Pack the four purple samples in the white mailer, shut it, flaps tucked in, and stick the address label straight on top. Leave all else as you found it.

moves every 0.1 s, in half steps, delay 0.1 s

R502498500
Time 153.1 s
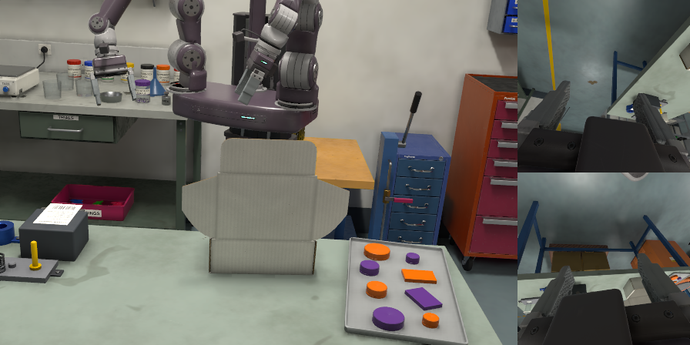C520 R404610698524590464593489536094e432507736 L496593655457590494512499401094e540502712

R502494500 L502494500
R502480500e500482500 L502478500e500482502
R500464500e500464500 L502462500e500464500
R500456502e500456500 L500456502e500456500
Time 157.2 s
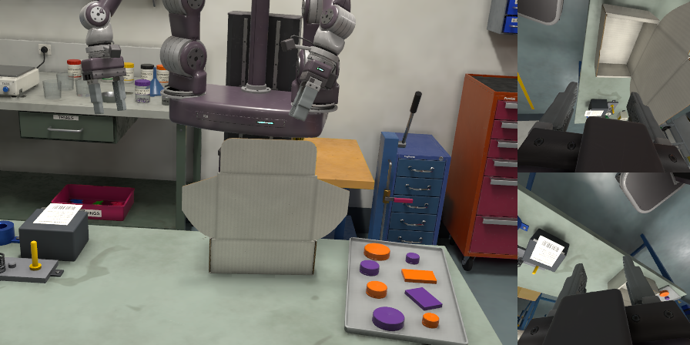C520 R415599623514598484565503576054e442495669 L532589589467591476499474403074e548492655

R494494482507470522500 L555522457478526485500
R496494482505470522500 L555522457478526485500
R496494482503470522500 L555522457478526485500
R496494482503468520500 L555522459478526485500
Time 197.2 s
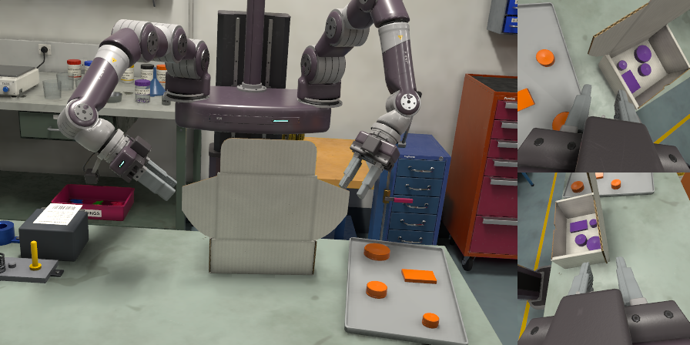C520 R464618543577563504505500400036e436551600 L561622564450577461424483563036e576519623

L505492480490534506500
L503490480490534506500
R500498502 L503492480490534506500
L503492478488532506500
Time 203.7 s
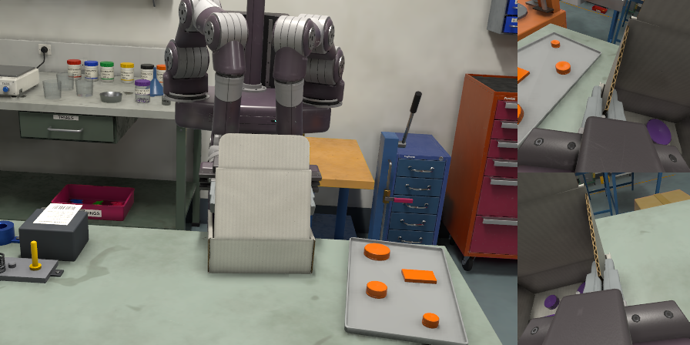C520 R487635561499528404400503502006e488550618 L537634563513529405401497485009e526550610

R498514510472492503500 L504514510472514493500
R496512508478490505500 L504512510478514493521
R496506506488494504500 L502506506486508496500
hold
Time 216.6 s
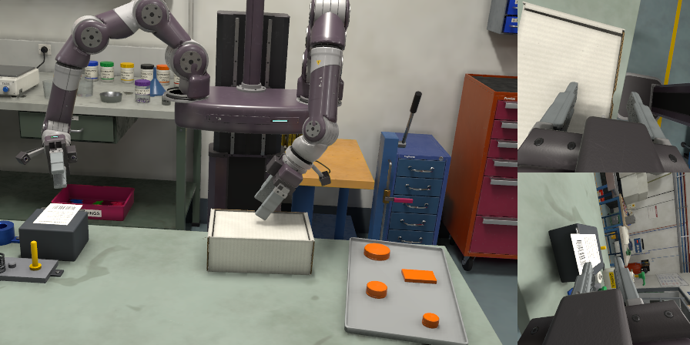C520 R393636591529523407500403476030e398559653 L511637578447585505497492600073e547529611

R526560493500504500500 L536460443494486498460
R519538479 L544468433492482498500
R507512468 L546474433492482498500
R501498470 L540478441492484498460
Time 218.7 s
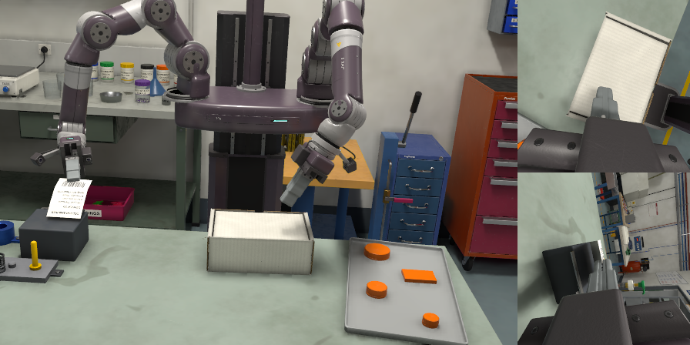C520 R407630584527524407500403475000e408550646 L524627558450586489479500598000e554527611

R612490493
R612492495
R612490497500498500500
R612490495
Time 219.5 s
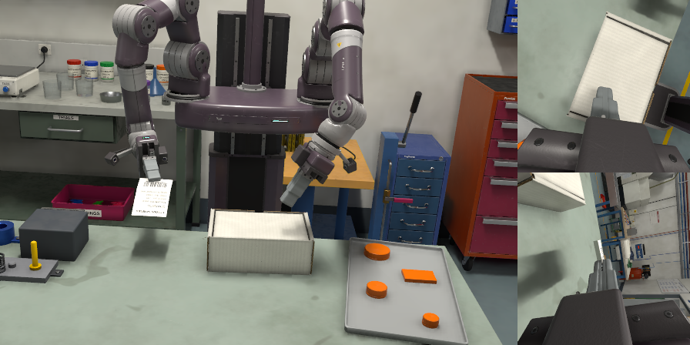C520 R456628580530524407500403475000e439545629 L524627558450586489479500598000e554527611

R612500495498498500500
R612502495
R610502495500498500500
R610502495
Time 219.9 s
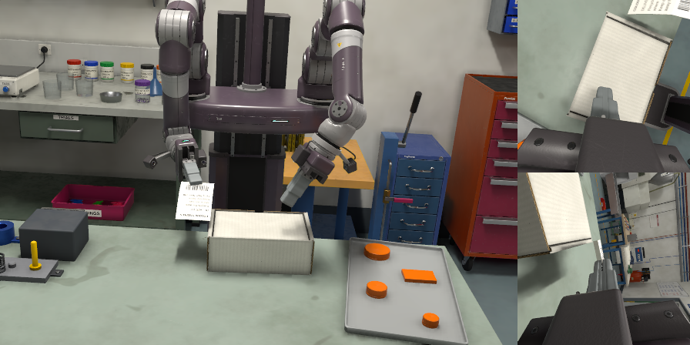C520 R480628578530523408500403476000e467546626 L524627558450586489479500598000e554527611

R610502495500498500500
R608506495
R600512495500498500500
R570532498500498502500
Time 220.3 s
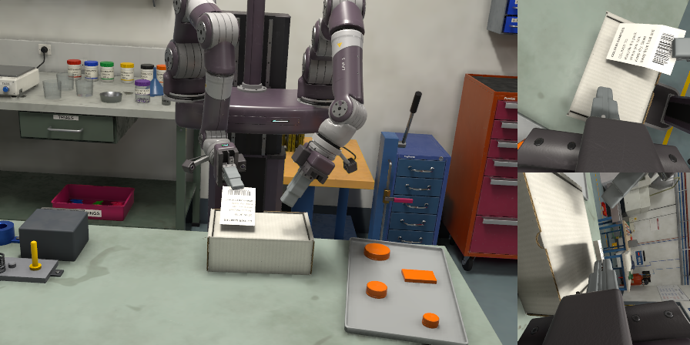C520 R501629577531523408500403476000e484547630 L524627558450586489479500598000e554527611

R538546501
R514546502500498500500
R502536502
R498520502
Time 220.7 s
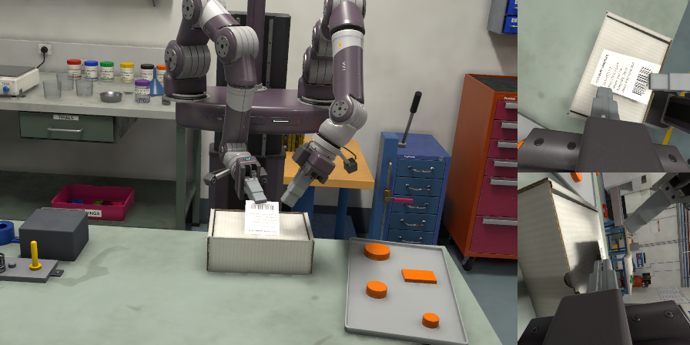C520 R512639576532523408501403476000e493558631 L524627558450586489479500598000e554527611

hold
hold
hold
R498498502
hold
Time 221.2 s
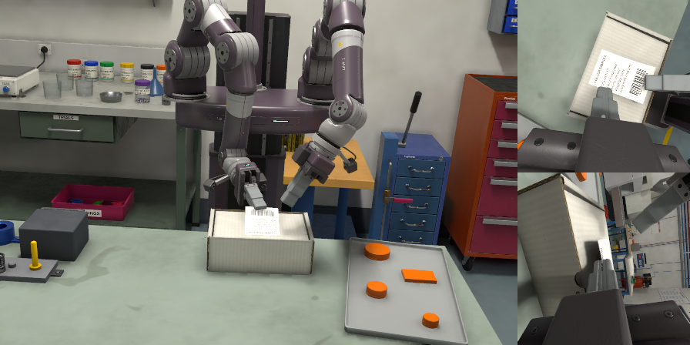C520 R512640576532523408501403476000e493558631 L524627558450586489479500598000e554527611

R496498502
R494500504
hold
hold
hold
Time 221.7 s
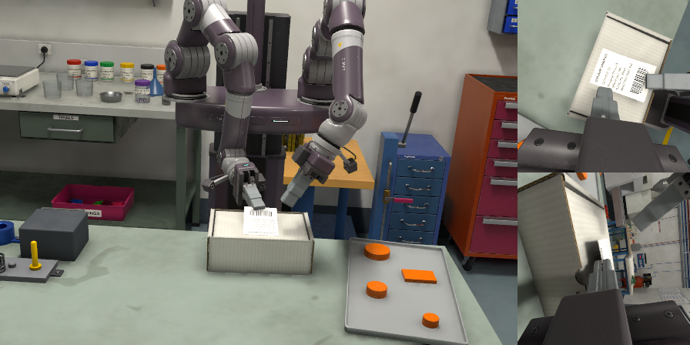C520 R511640576532523408501403476000e493558631 L524627558450586489479500598000e554527611

L476516495500498500500
L454534487
R498498500 L446544485500498500500
L452550487500496500500
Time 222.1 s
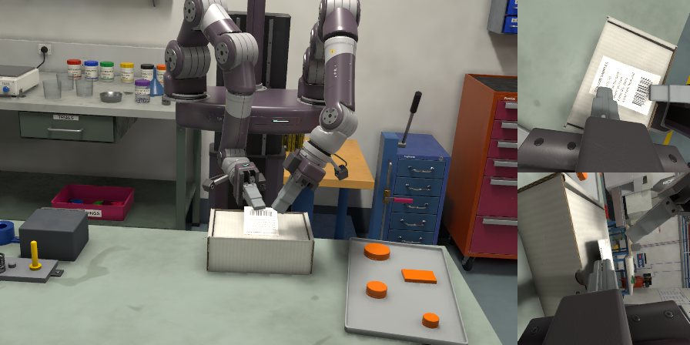C520 R511640576532523408501403476000e493559631 L518632556450586489478500598000e551531609

L470544493
L488534498
L498524502498500500500
L500516502
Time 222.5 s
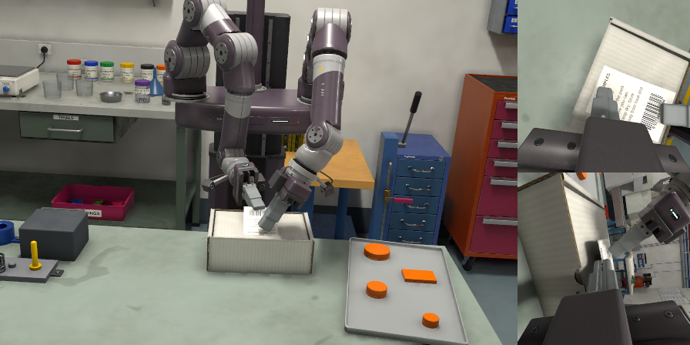C520 R511640576532523408501403476000e493558631 L513642554450586488477500597000e546539605

L500512502
hold
hold
R500496502500500500513
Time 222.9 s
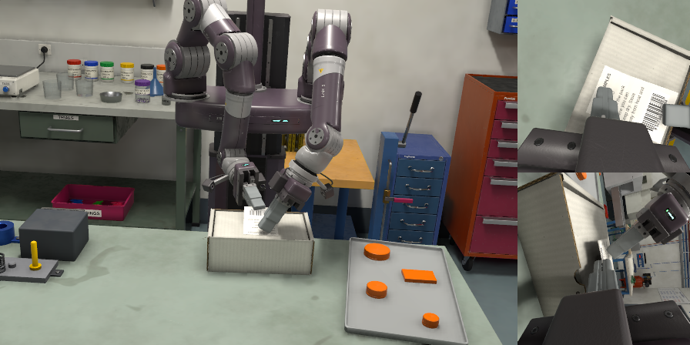C520 R511640576532523408501403476000e493559630 L513642554449585488477500597000e546540605

R498490506
R489484524
R475478543500500500517
R451466533
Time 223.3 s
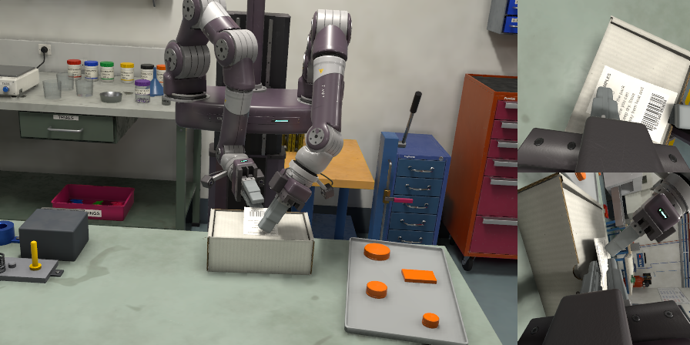C520 R510638580532523408501403476027e493557632 L513642554449585488477500597000e546540605

R426456516 L498510504
R412452504 L498500506
R408450500 L498488514
R410448500 L499482538
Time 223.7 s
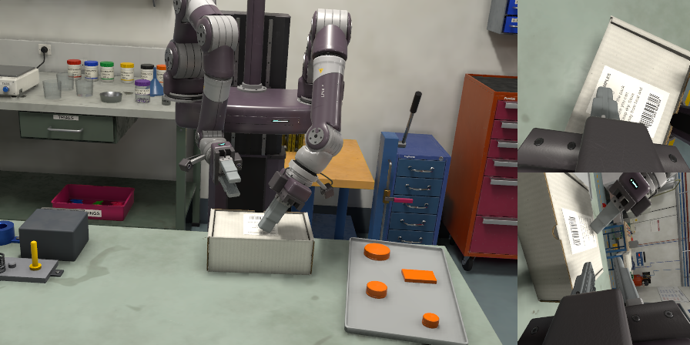C520 R491628583532524408501403475030e476546629 L513641555450586488476500597000e546538606

R414448504 L500484558
R426456504 L499500548
R442466502 L499514528
R468480499 L500518510
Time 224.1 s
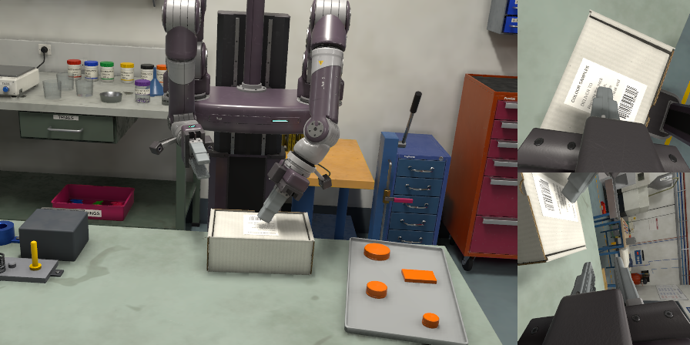C520 R476619584532523408501403476030e460539629 L512640563450586488476500597000e546533608

L502518502
R500498500500500500500
L502510502
hold
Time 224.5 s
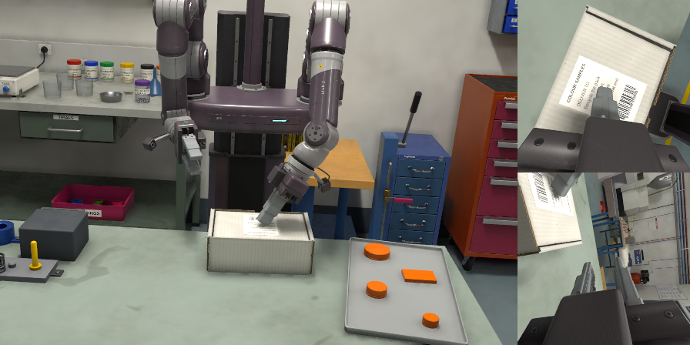C520 R473618583532523408501403476030e454536630 L512642564449585488477500597000e546535607

hold
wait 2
R504500498
hold
hold
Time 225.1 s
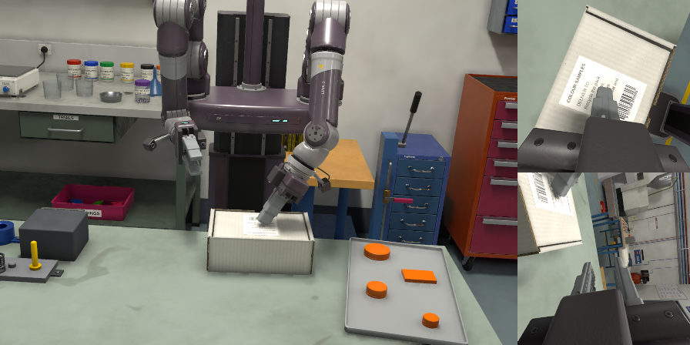C520 R474618583532523408501403476030e455536630 L512642564449585488477500597000e546535607

hold
L500498504
L500486512
L501480534
L499486556
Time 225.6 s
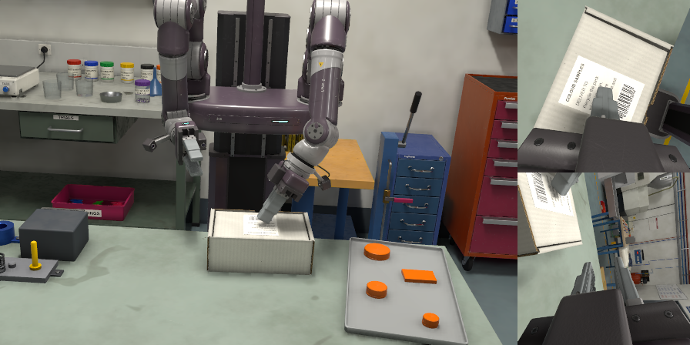C520 R474618582532523408501403476030e455536630 L512640567450586488476500597000e546531609

L499500548
L501514526
L500518510
L500516502
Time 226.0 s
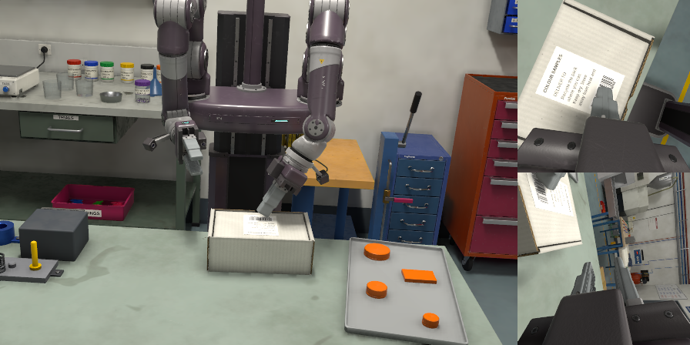C520 R474618583532523408501403476030e455536630 L512642574450586488476500597000e545531610

L500508502
L500508502
hold
hold
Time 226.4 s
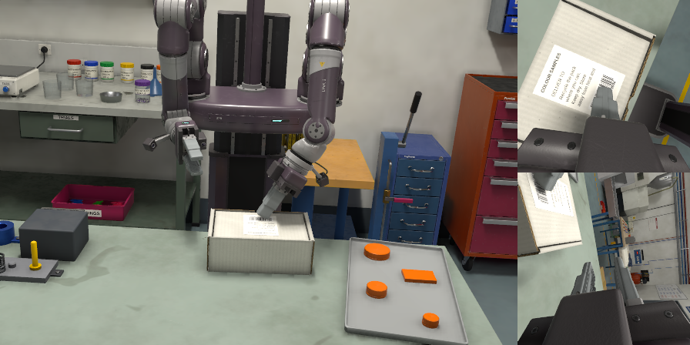C520 R474618583532523408501403476030e455536630 L512643573450585488477500597000e545531610

R502498500500500500540 L502478502
R502498500500500500540 L508448500502500500540
R500498504500500500540 L522426497500500500540
R500498506500500500525 L538420499500500500540
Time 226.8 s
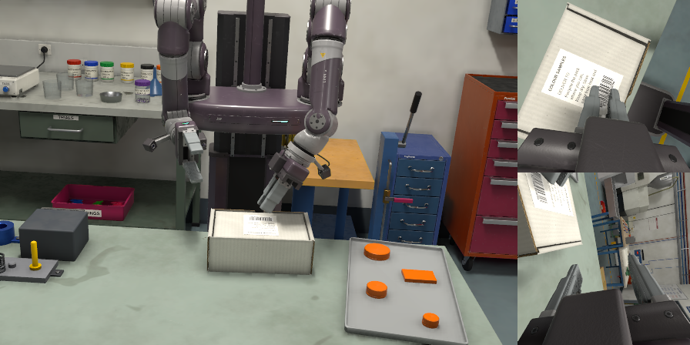C520 R474618582532523408501403476078e455536630 L513636573450586488476500597031e546527612

L548420497500500500540
L550428497500500500539
L544440495
L536452495
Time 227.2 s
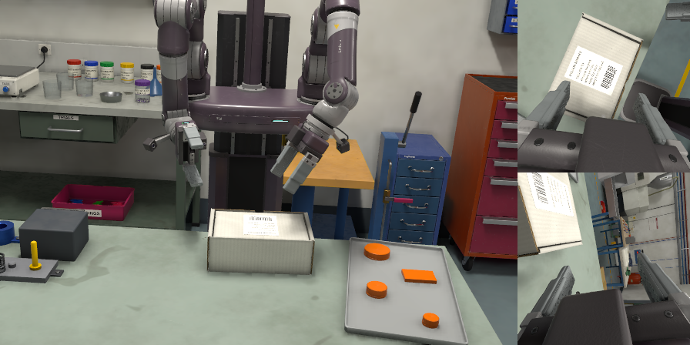C520 R474618583532523408501403476094e455536630 L524618572450585488476500597094e554514622

L520472499
hold
hold
L500498500
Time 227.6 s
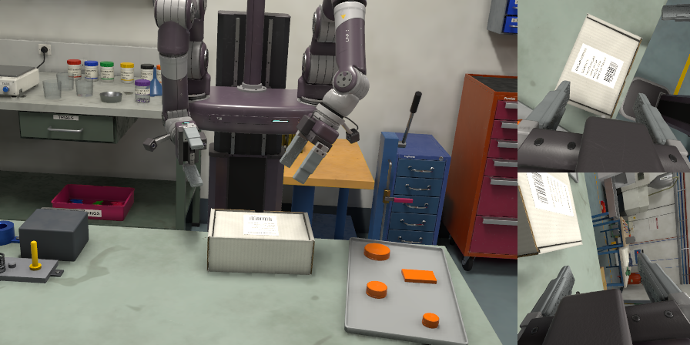C520 R474618583532523408501403476094e455536630 L527615572450586488476500597094e555513624

hold
hold
R500498504
hold
hold
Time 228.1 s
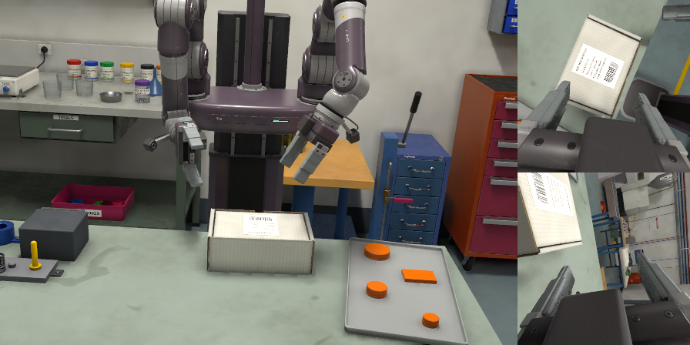C520 R474618583532523408501403476094e455536630 L527615571450586488476500597094e555513624

hold
hold
hold
hold
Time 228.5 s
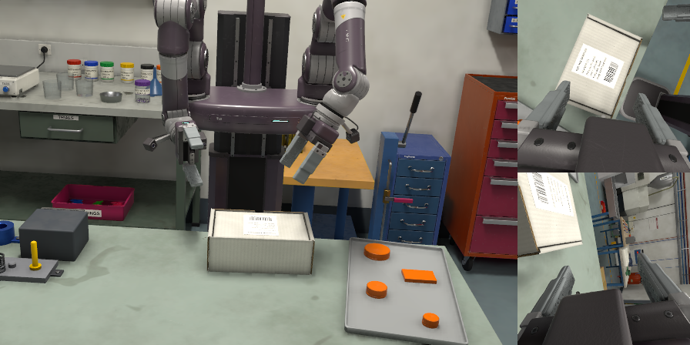C520 R474618583532523408501403476094e455536630 L527615571450586488476500597094e555513624

hold
hold
hold
hold
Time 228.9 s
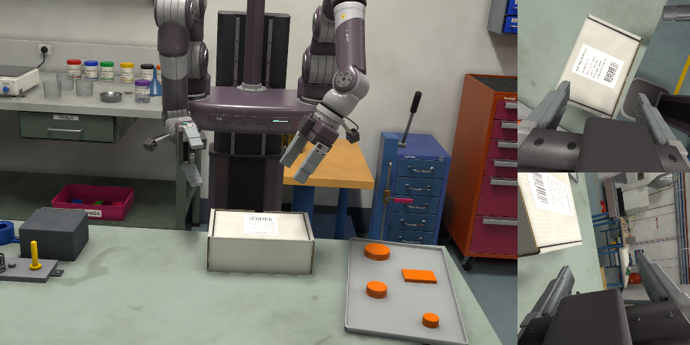C520 R474618583532523408501403476094e455536630 L527615571450586488476500597094e555513624

done
